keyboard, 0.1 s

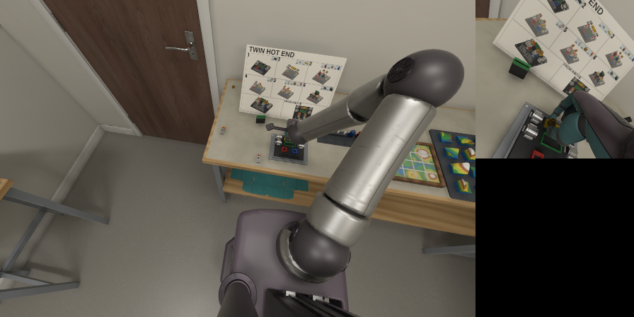R 226 751 511, 2 100 5, 25 -5 97, 4, tips 14 32 125, 16 60 126, 7 44 74, -9 41 66, -21 40 60. Base. Camera 791, 0 88 47, 100 0 0

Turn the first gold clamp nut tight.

> z4 thumb 0 -2 0 index 0 2 0
